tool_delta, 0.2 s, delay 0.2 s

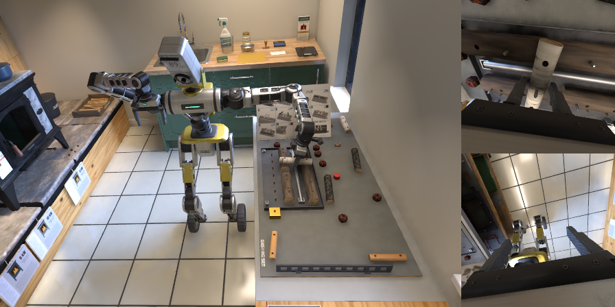R -429 700 1225, 0 100 0, -100 0 5, 110. L 238 959 1193, -18 97 15, -20 11 -97, 45. Base. Camera 1037, -5 60 80, 100 9 0

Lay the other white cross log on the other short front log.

L502496469500500501500
